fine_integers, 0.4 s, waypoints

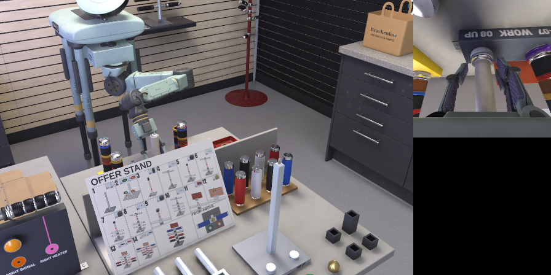R 812 -81 69, 61 6 -79, 0 100 7, 58. Base. Camera 2045 -603 918, -74 45 -50, 53 85 -1
81241,-8096,6854,260,24785,900,5816,0,0,0

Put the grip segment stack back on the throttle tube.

73979,-6876,8217,588,24747,775,5815,-3,6,0
